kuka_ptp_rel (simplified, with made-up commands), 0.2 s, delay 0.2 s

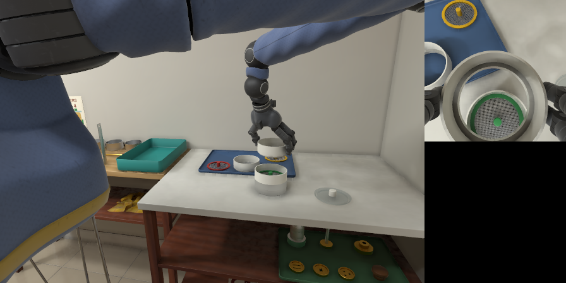R joints 104 55 -114 119 -69 -28 -104, 769 -358 168, 47 -12 -87, -25 -97 0, 113, tips 0 -70 177, 15 65 178, -15 66 178. Torso joints 710. Base. Camera -154 -566 461, 86 43 -28, 44 -90 -4

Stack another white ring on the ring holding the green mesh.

PTP_REL {A1 -0.12, A2 0.74, A3 -0.01, A4 1.09, A5 -0.03, A6 -0.41, A7 -0.34}
GRIP(99.0)
